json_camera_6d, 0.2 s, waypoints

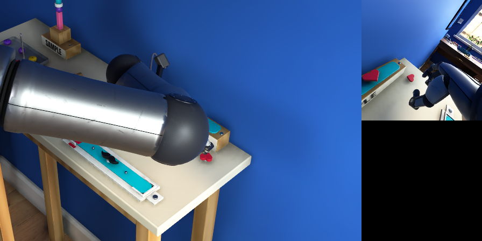R 19 48 1142, 15 54 83, 80 42 -42, 23, tips 13 14 90, 14 64 91, 5 36 62, -8 34 55. Base. Camera 1612, 6 -76 -65
{"arm": {"position": [0.019, 0.048, 1.142], "rotation": [0.579, -0.728, 0.367, 0.800, 0.423, -0.425], "gripper": 0.023, "thumb": [0.013, 0.014, 0.090], "index": [0.014, 0.064, 0.091], "middle": [0.005, 0.036, 0.062], "ring": [-0.008, 0.034, 0.055]}, "base": [0.000, 0.000, 0.000]}

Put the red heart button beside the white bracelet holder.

{"arm": {"position": [0.048, 0.051, 1.150], "rotation": [0.731, -0.670, 0.131, 0.602, 0.542, -0.586], "gripper": 0.022, "thumb": [0.013, 0.015, 0.090], "index": [0.014, 0.063, 0.091], "middle": [0.005, 0.036, 0.063], "ring": [-0.009, 0.034, 0.055]}, "base": [0.000, 0.000, 0.000]}
